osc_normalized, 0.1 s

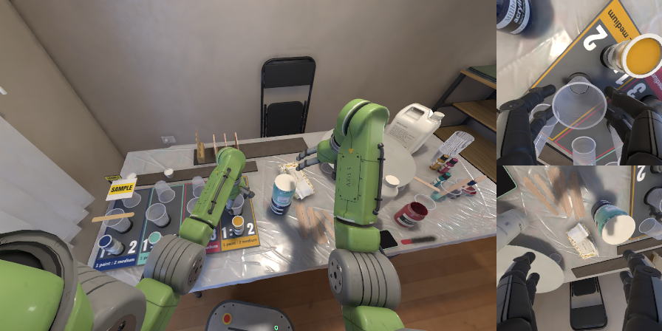R 553 -171 303, 34 2 -94, 0 100 2, 126, tips 18 -74 147, 18 74 147, -18 74 147, -18 -74 147. L 500 122 89, 0 0 -100, -88 47 0, 72, tips 18 45 146, 18 -43 147, -18 -43 147, -18 43 146. Base. Camera 111 11 776, 65 9 -75, 14 -99 0

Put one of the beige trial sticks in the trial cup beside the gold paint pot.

[0.000, 0.000, 0.000, 0.000, 0.000, 0.000, -1.00, 0.000, 0.000, 0.000, 0.000, 0.000, 0.000, 0.000, 0.000, 0.000, 0.000, 0.000, 0.000, 0.001, -0.002, 0.047, 0.000, 0.000, 0.000, -0.27, 0.000, 0.000, 0.000, 0.000, 0.000, 0.000, 0.000, 0.000, 0.000, 0.000, 0.000, 0.000, 0.000, 0.000, 0.000]
